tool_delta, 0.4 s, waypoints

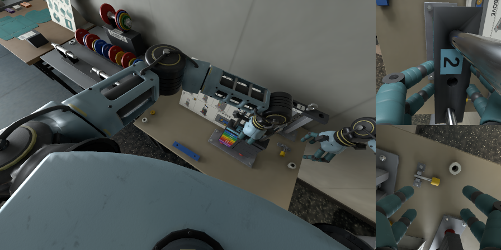R 544 554 152, 0 100 0, -27 0 -96, 64, tips 19 -40 131, 19 40 131, -19 40 131, -19 -41 131. L 242 500 196, 4 100 4, 57 -6 82, 43, tips 19 49 131, 19 -10 131, -19 -10 131, -19 49 131. Base. Camera 716, 0 90 44, 100 0 0

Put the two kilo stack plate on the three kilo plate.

R499500499499500501500t500500500i500501500m500501500r500500500 L500499512498500500485t500465495i501541468m501541467r501448487 B500500500
